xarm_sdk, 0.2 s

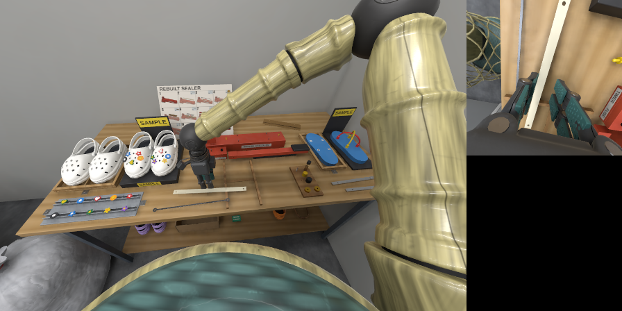R 505 141 75, 0 -7 -100, 100 8 -1, 33. Base. Camera 132 6 609, 70 5 -71, 7 -100 0
arm.set_servo_cartesian([504.8, 141.3, 74.5, -179.7, 4.0, 94.4])
arm.set_gripper_position(248)
base.move(0.0, 0.0, 0.0)

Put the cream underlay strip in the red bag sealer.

arm.set_servo_cartesian([505.0, 141.2, 64.4, -179.8, 3.9, 94.4])
base.move(0.1, 0.0, 0.0)
